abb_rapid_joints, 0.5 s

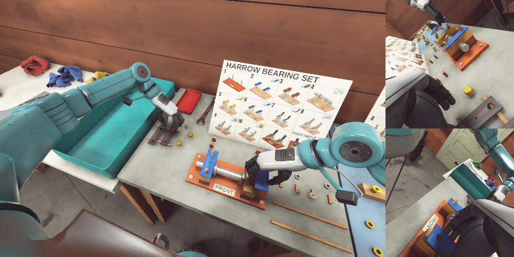R joints 64 43 -70 114 85 -64 -28, 383 -82 122, 0 -1 -100, -2 100 -1, 31, tips 16 23 124, 21 69 125, 4 69 126. L joints 63 44 -61 65 104 -76 -80, 519 279 66, 1 0 -100, -1 100 0, 39, tips 15 -20 125, 21 -74 126, 4 -74 125. Torso joints 351. Base. Camera 127 28 564, 61 24 -75, 36 -93 0
T_ROB_R: MoveAbsJ [64.4,43.2,-70.3,114.4,85.0,-63.7,-27.8], vmax, fine, tool0;
T_ROB_R: g_MoveTo 30.6;
T_ROB_R: Set_thumb [15.5,23.4,124.1];
T_ROB_R: Set_index [21.3,68.9,124.9];
T_ROB_R: Set_middle [4.5,69.2,125.7];
T_ROB_L: MoveAbsJ [62.8,44.2,-60.7,64.6,103.9,-76.0,-80.2], vmax, fine, tool0;
T_ROB_L: g_MoveTo 38.9;
T_ROB_L: Set_thumb [15.3,-19.8,124.6];
T_ROB_L: Set_index [20.8,-73.6,125.5];
T_ROB_L: Set_middle [4.4,-73.9,125.0];
Set_torso [351.0];
Set_base [0.0,0.0,0.0];

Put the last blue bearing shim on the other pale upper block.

T_ROB_R: MoveAbsJ [63.7,40.0,-71.2,112.7,82.6,-62.7,-26.1], vmax, fine, tool0;
T_ROB_R: g_MoveTo 16.2;
T_ROB_R: Set_thumb [16.6,42.5,119.1];
T_ROB_R: Set_index [20.8,57.5,122.1];
T_ROB_R: Set_middle [4.7,60.3,122.7];
T_ROB_L: g_MoveTo 39.3;
T_ROB_L: Set_thumb [15.5,-19.6,124.6];
T_ROB_L: Set_index [21.2,-72.9,125.5];
T_ROB_L: Set_middle [4.4,-74.1,125.1];
